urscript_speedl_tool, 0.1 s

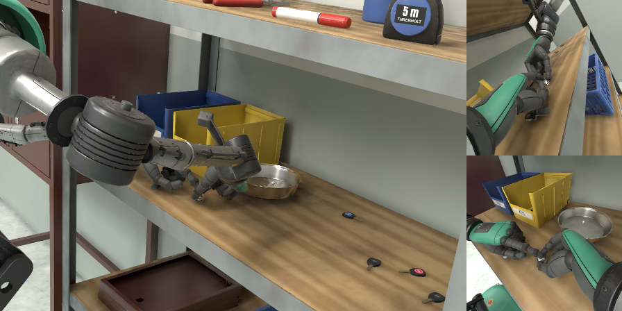R -25 473 1168, -58 75 33, 49 0 87, 7, tips 14 32 124, 16 64 126, 7 45 63, -10 43 56, -22 42 51. L -79 503 1205, 48 86 -19, -80 51 30, 0, tips 33 -78 95, 29 -114 119, 5 -40 64, -10 -37 59, -22 -37 55. Camera 493, 3 32 95, 100 -9 0

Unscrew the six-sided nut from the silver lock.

speedl(in_tool([-0.013, -0.007, -0.002, -0.15, -0.44, 0.24]), a=5) # right
rq_move(222) # right
set_thumb([0.005, -0.024, 0.000]) # right
set_index([0.000, 0.029, 0.000]) # right
set_middle([0.000, -0.005, 0.015]) # right
set_ring([0.005, 0.001, 0.012]) # right
set_little([0.000, 0.000, 0.000]) # right
speedl(in_tool([0.002, -0.005, -0.003, 0.00, 0.00, 0.00]), a=5) # left
rq_move(255) # left
set_thumb([0.000, 0.000, 0.000]) # left
set_index([0.000, 0.000, 0.000]) # left
set_middle([0.000, 0.000, 0.000]) # left
set_ring([0.000, 0.000, 0.000]) # left
set_little([0.000, 0.000, 0.000]) # left
